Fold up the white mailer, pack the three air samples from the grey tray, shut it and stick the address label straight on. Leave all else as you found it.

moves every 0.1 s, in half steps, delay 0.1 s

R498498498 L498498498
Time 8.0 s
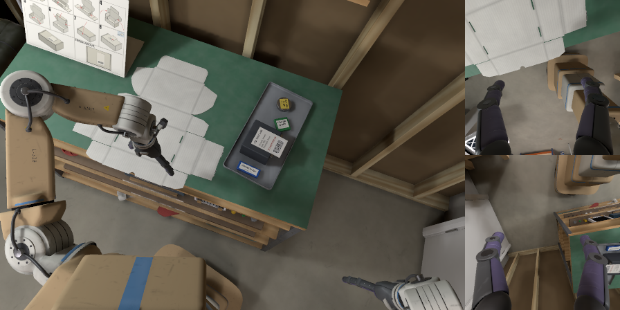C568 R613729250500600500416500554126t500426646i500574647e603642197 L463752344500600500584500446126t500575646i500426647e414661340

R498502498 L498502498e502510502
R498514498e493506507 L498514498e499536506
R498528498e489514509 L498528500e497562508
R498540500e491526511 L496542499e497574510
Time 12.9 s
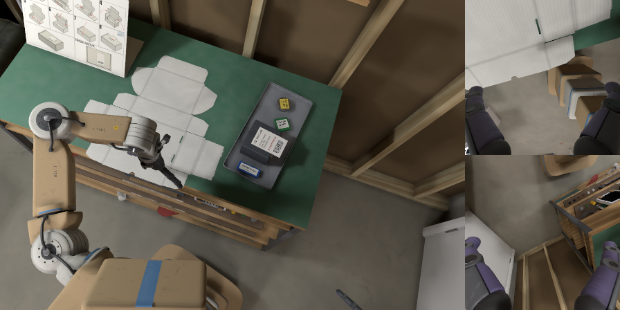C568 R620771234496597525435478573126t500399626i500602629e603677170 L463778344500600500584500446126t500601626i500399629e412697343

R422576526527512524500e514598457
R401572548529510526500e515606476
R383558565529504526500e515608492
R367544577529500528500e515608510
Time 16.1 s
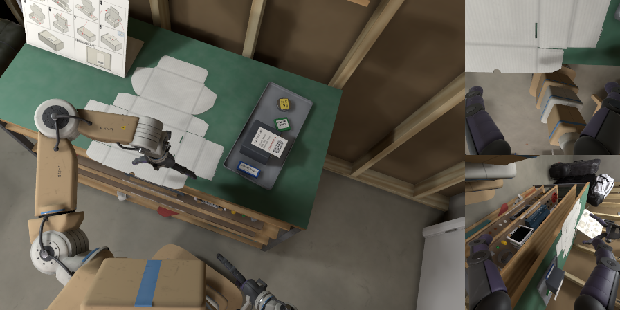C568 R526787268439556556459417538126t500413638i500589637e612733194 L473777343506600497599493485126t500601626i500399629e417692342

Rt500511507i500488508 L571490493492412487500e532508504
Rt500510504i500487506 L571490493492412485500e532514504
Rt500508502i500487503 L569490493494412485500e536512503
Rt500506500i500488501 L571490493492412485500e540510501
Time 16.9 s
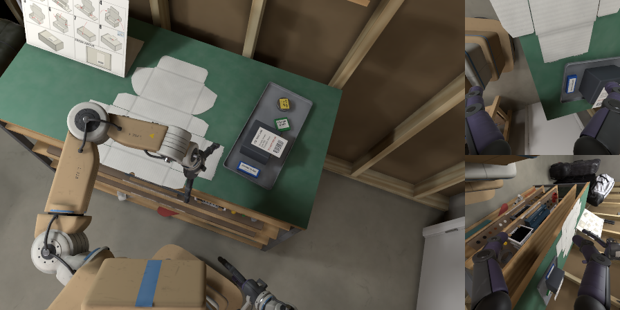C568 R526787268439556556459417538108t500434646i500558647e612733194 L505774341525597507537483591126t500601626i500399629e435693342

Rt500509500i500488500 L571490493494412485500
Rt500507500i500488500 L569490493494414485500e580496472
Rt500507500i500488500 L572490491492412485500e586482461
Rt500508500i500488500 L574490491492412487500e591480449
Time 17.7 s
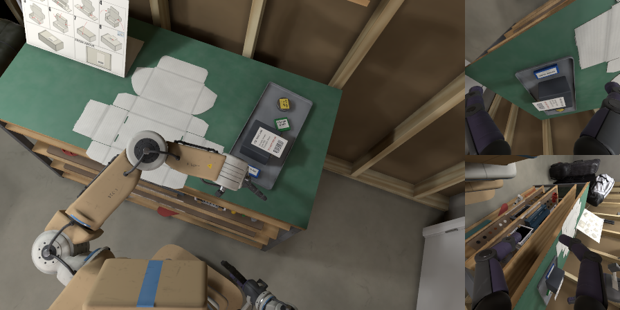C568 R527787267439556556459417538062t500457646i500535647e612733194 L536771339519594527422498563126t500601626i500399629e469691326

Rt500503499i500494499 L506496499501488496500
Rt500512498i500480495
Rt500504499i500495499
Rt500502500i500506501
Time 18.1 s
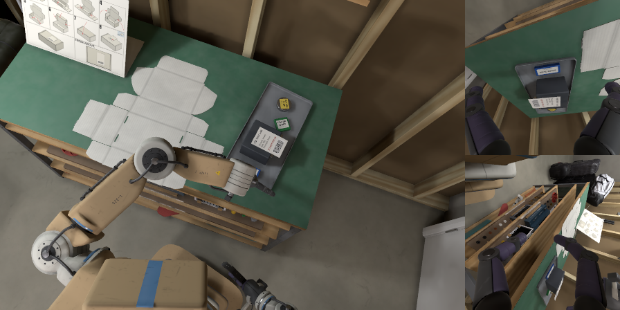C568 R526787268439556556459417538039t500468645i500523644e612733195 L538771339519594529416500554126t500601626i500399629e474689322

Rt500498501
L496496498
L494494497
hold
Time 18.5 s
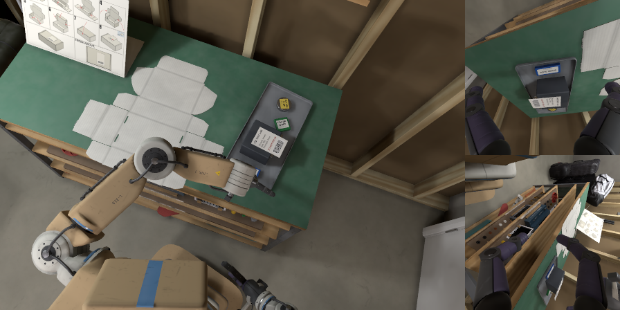C568 R527787267439556556459417538049t500467646i500532646e612733195 L538771339519594529416500554126t500601626i500399629e474689322

hold
hold
B500503501
B501510505
B502521510
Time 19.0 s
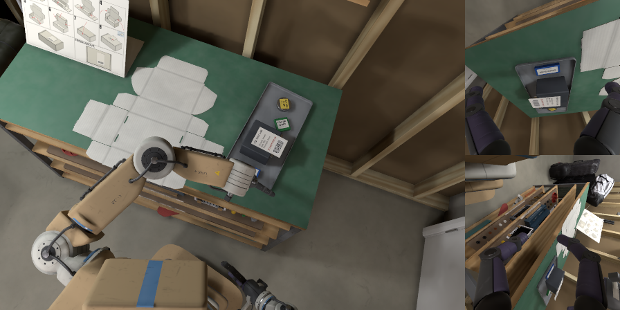C568 R526787268439556556459417538049t500467646i500533646e612733195 L538771339519594529416500554126t500601626i500399629e473689322

B503532514
B504542518
B504550522
B505557526
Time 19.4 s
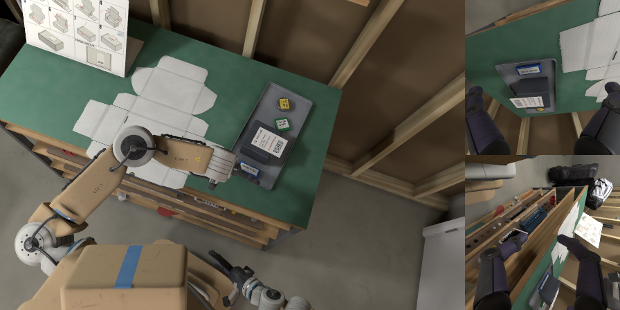C568 R514787278437556554458417536049t500467646i500533646e602733209 L522771350517594530414500550126t500601626i500399629e458689330

B505563529
B505566529
B505568530
B505566530
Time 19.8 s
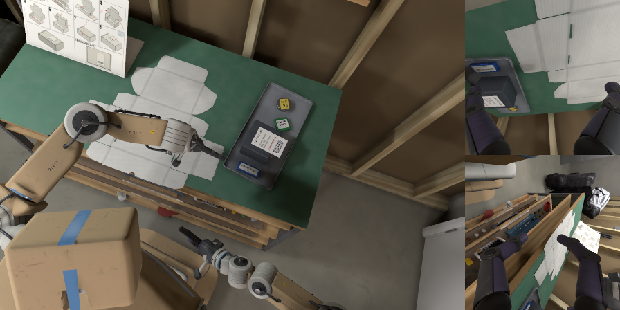C568 R489787296433556549455417533049t500467646i500533646e583733234 L491771368515594531410500543126t500601626i500399629e430689343

B505562528
B505557525
B504551523
B503540518
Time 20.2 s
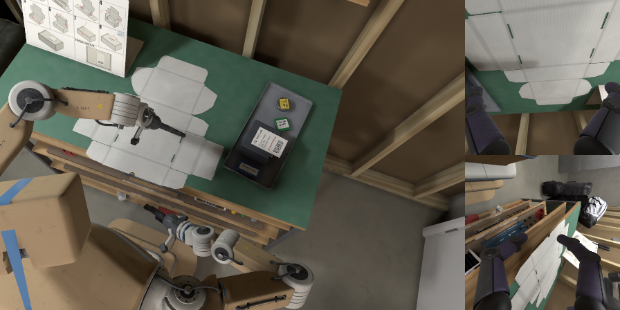C568 R461787312429556543452417529049t500467646i500533646e560733258 L458771384512594532407500536126t500601626i500399629e399689354

B502530514
B502520509
hold
hold
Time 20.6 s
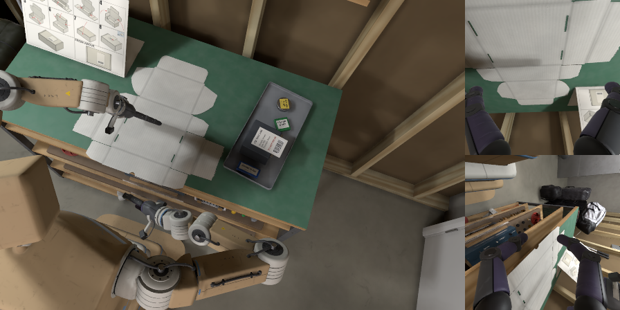C568 R447787319427556540451417527049t500467646i500533646e548733270 L440771391511594533405500532126t500601626i500399629e382689359

hold
hold
hold
hold
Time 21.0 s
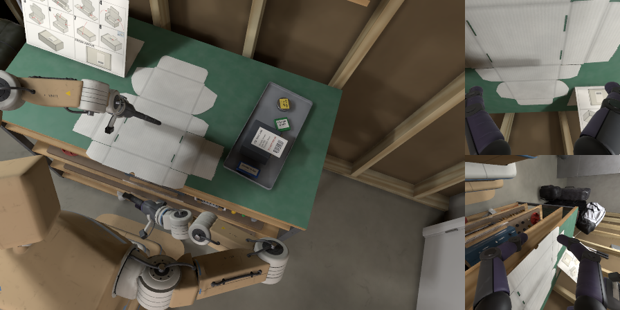C568 R446787319427556540451417527049t500467646i500533646e547733270 L440771392511594533405500531126t500601626i500399629e382689359

hold
hold
R494512501 L500528502
R488524502 L501560506
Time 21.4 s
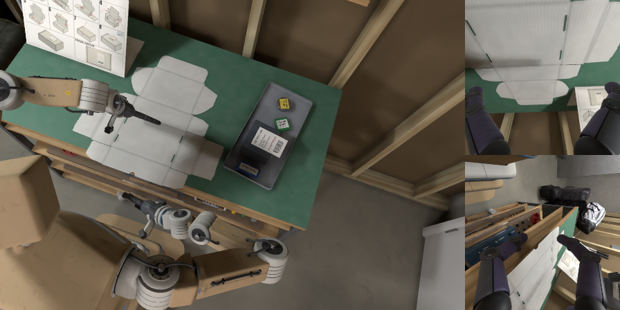C568 R446787320427556540451417527049t500467646i500533646e547733270 L440771392511594533405500531126t500601626i500399629e382689359

R490518503 L501580510
L503586510
L503592510
L503586508
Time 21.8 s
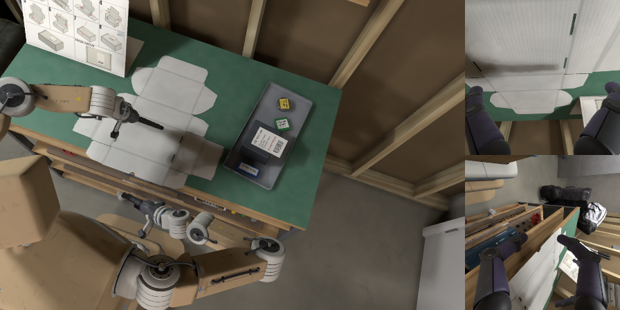C568 R445790320427556539451417527049t500467646i500533646e546736271 L441784394511594532405500531126t500601626i500399629e385700360

L499568504
L498550500
L498540500
L498532500
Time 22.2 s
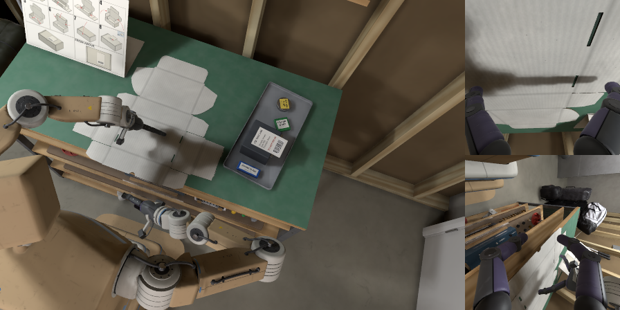C568 R445790320427556540451417527049t500467646i500533646e546736271 L441802395510594532405500531126t500601626i500399629e388712359

L496518499
hold
L496510498
hold
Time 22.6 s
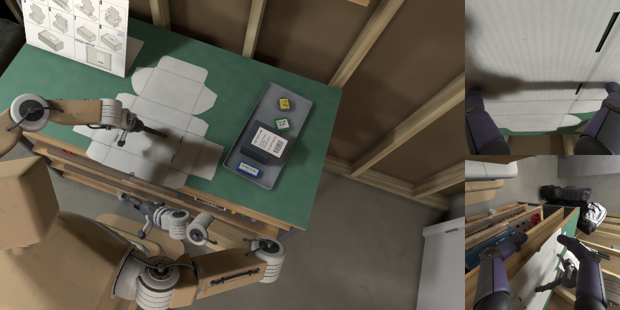C568 R445790320427556540451417527049t500467646i500533646e546736271 L441806396511594533405500532126t500602626i500397628e388714358

hold
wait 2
R496498501
hold
hold
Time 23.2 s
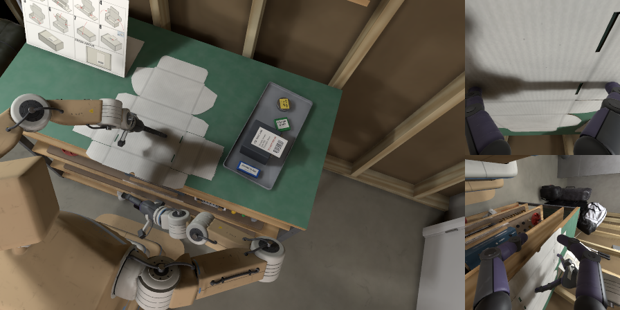C568 R445790320427556540451417527049t500467646i500533646e546736272 L442806396511594533405500532126t500602626i500397628e388714358

hold
L496512498
L495514493498500502500
L489514476489500505500i500501501
L481514457481500508500t500499501
L475514442477500509500
R496496498 L473514440477500507500
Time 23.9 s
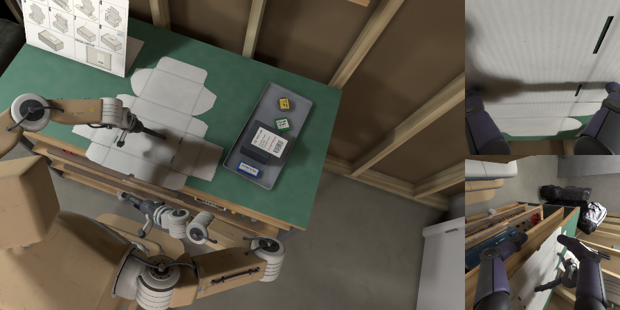C568 R445791321427556540451417527049t500467646i500533646e546736272 L440806392509596527405500531126t500602626i500395627e388714358

L473512442475500507500i500504504
L475512442475500509500i500505504
L475512440475500509500t500498501i500506505
L477512447477502505500i500508506
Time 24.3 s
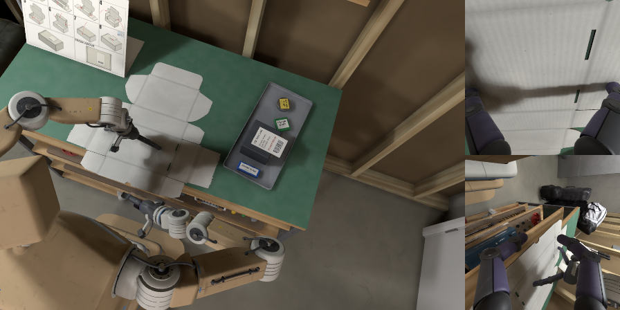C568 R445790320427556540451417527049t500467646i500533646e546736272 L436807381503599511405499531126t500602626i500394625e387714359

L483510463483502504500i500508506
L489508478i500508506
Lt500498501i500508506
L493508491
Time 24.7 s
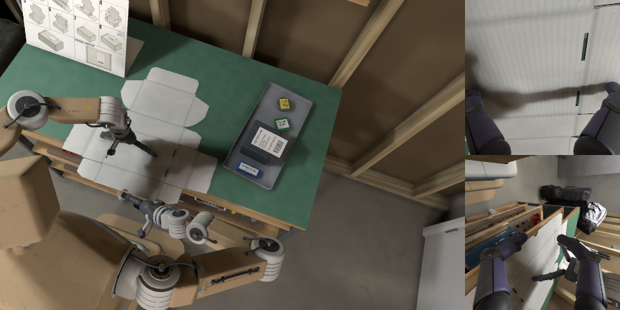C568 R445790320427556540451417527049t500467646i500533646e546736272 L433807375500600501405500532126t500602626i500396627e387714359

Li500508505
hold
R500502500 Li500508505
R505528509499502496500 L493510493
R510554517497504494500 Li500507505
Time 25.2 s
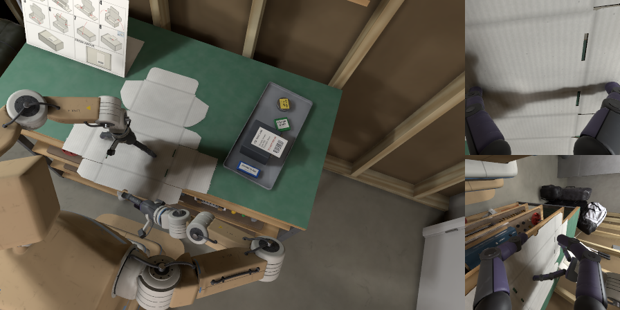C568 R445791321427556540451417527049t500467646i500533646e546736272 L434806375501600500405501532126t500601626i500398629e386713360

R514564528497506494500
R515556536497508494500
R514528544499508496500
R514498546500506498500 Li500507505
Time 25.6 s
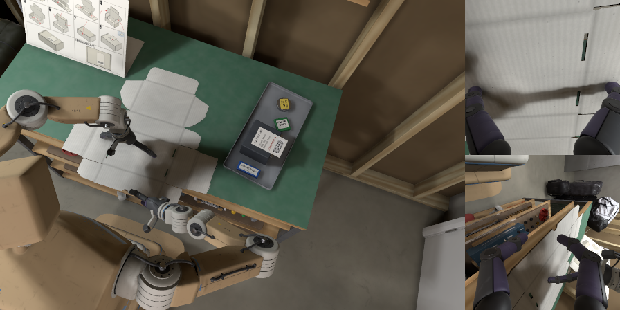C568 R448803326431560541449420531049t500467646i500533646e543741274 L433806375501600500405501532126t500601626i500398628e386713360

R507468525
R500448502500502500500e509470509
R498436502 L493510493500500502500t500499501
R501436510500500498500
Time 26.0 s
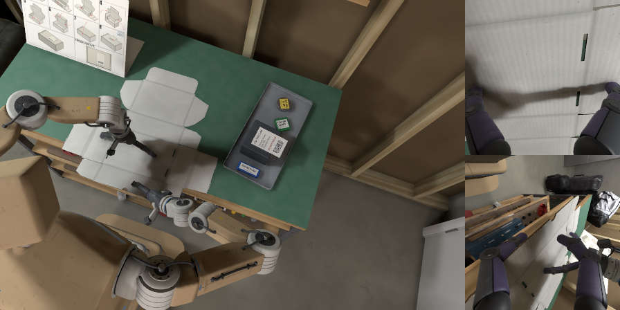C568 R450797332433560543450420533050t500466646i500533646e544738276 L433806375501600500405501532126t500601626i500398628e386714360

R503438521
R506444531
R509454541t500503500
R512464550
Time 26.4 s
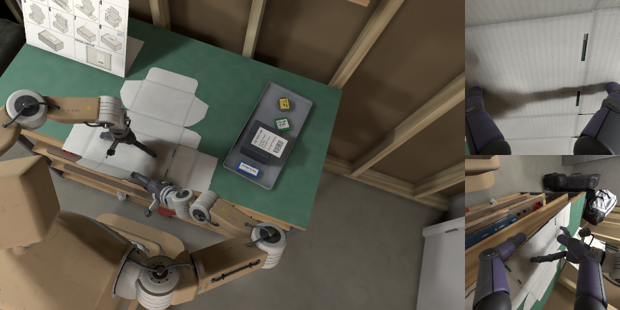C568 R452786337433560543450420532053t500463646i500533646e546730279 L433806375501600500405501532126t500602626i500398628e386713360

R515476556t500505499
R514490560t500506499
R515502558t500507499
R515512554
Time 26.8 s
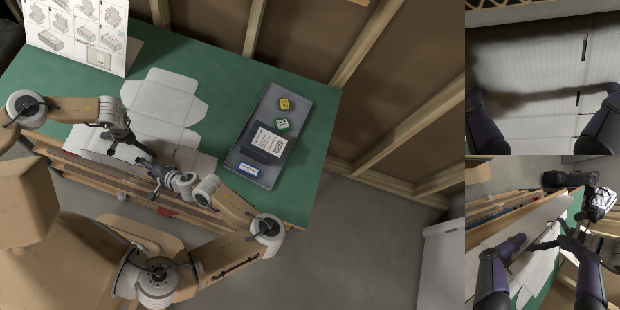C568 R455782349432560543450420533051t500465646i500533646e544727285 L433806375501600500405501532126t500602626i500398629e386713360

R512522548t500505499e487504524
R510522532t500502500
R511502489
R517484450t500497501
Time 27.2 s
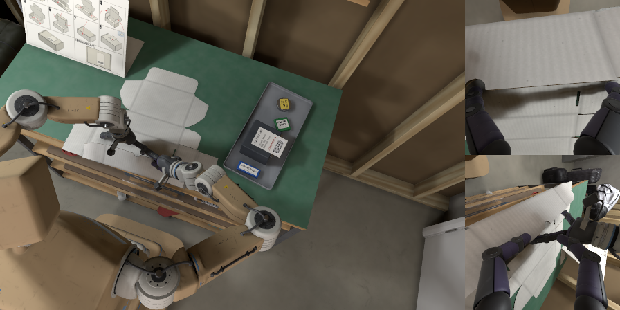C568 R457786357432560543450420533043t500473645i500533646e542727289 L433806375501600500405501532126t500602626i500398629e386714360

R526490427t500494501
R536504424t500494501
R543518431500498500500t500495501
R548526438500494500500t500496500
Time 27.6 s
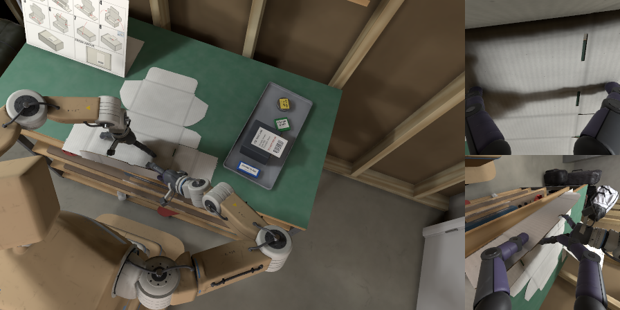C568 R464785342433560543449420532049t500467646i500533646e548725277 L433806375501600500405501532126t500602626i500398629e386714360

R549528452502478502500
R545524467501464504500t500500499
R539512495501466504500t500501500 Li500506504
R529496522499478504500
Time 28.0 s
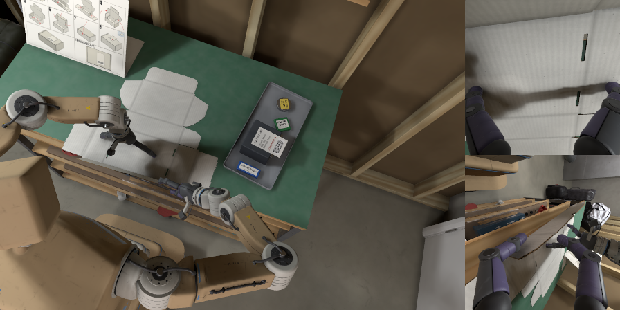C568 R474791334425558532446419522051t500465646i500533646e551724266 L433806375501600500405501532126t500602626i500398629e386714360

R517484543500490502500e492490543
R504480549500496500500t500501500
R491478551 Li500505504
R479482550
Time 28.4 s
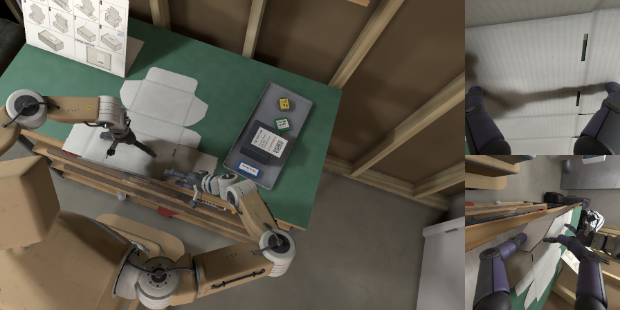C568 R478788342422557526446418518051t500466646i500533646e549723274 L433806375501600500405501532126t500602626i500398629e386713360

R468482548
R459486539t500502500
R452492528
R447496519
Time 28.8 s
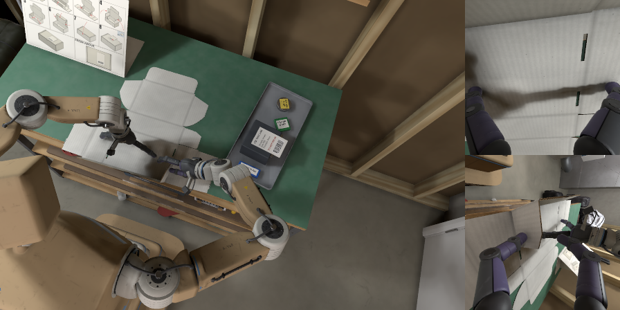C568 R471785352422557526446418518050t500466646i500533646e546723283 L433806375501600500405501532126t500602626i500397628e386713360

R444500509
R442502498
R445504487
R452508480
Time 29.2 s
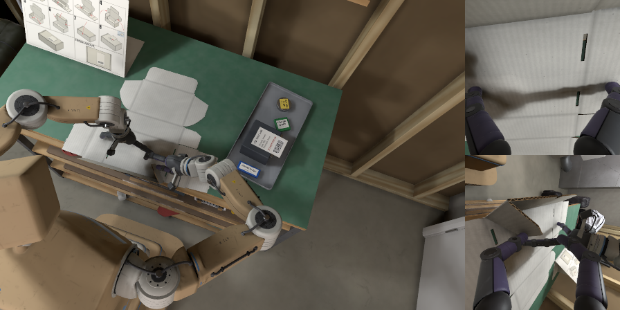C568 R459786353422557526446418518049t500467646i500533646e542726290 L433806375501600500405501532126t500602626i500397628e386713360

R461510477e493508507
R475508479e498504502
R510496499
R548484520
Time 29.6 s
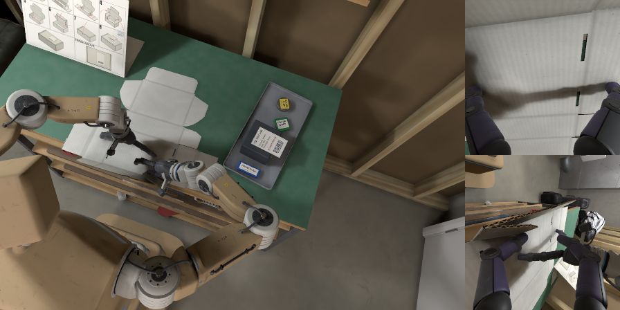C568 R453788349422557526446418518049t500467646i500533646e541728291 L433806375501600500405501532126t500602626i500397628e386713360

R574482520t500499500
R586488509
R589496512498500498500
R587504527499500496500
